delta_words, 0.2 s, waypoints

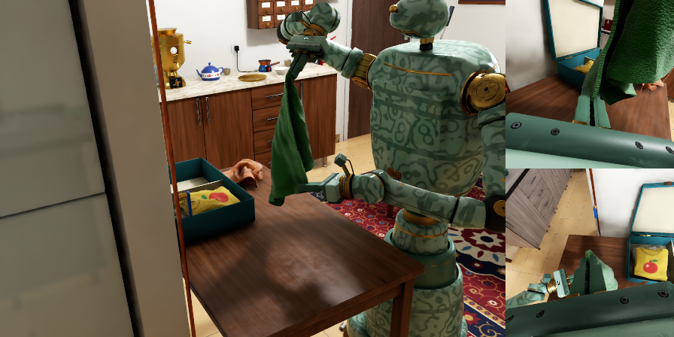R 101 234 1240, -50 65 -57, -75 0 66, 3. L 117 538 1140, -85 19 49, 51 7 86, 3. Base. Camera 1520, -2 38 92, 100 5 0

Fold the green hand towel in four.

R left 6 down 5 away 1 tipaway 1 ccw 2 tipleft 1 close 3 L right 3 up 11 near 11 tipaway 0 close 1 B500501500
